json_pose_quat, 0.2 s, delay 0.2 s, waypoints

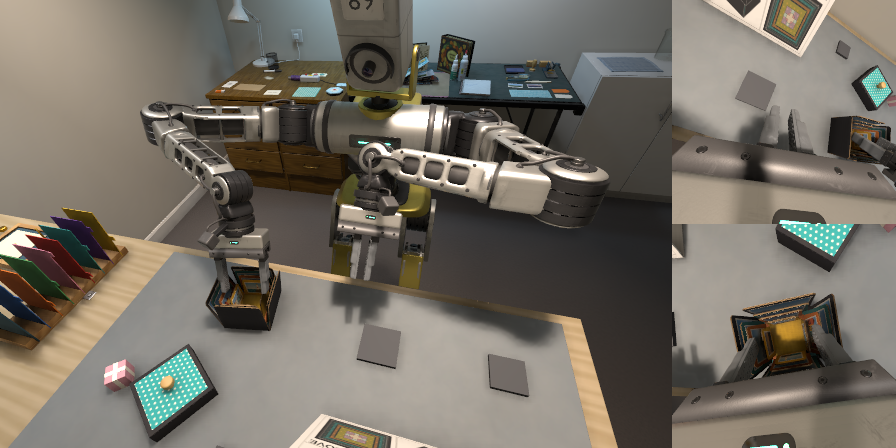R 436 -213 92, 42 8 -91, 18 -98 0, 75. L 398 27 154, 62 -4 -78, 16 -97 17, 14. Base. Camera 771 114 634, -70 -24 -68, -26 96 -7
{"right": {"position": [0.436, -0.213, 0.092], "rotation": [0.020, -0.972, -0.087, -0.217], "gripper": 0.075}, "left": {"position": [0.398, 0.027, 0.154], "rotation": [0.057, 0.938, 0.103, 0.326], "gripper": 0.014}, "base": [0.000, 0.000, 0.000]}

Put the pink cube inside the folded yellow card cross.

{"right": {"position": [0.465, -0.240, 0.127], "rotation": [0.035, -0.966, -0.124, -0.226], "gripper": 0.058}, "left": {"rotation": [0.057, 0.939, 0.099, 0.324]}, "base": [-0.001, 0.000, 0.000]}
